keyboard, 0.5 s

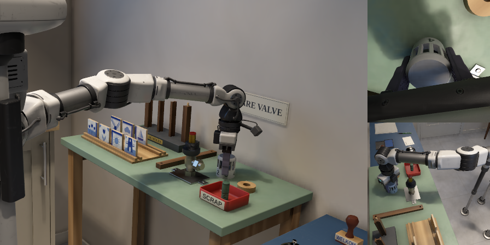R 163 494 1335, 0 100 -1, -17 -1 -98, 56. Camera 521, 2 26 97, 100 -6 0

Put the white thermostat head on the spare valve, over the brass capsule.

> r17 x10
